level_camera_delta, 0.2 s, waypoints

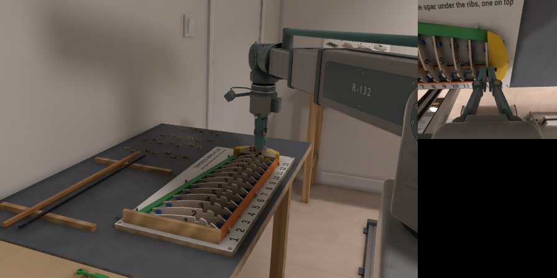R 144 336 1073, 0 100 -1, 38 1 92, 3. Camera 397, 1 29 96, 100 -2 0

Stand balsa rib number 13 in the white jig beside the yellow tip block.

R502510500499499500497
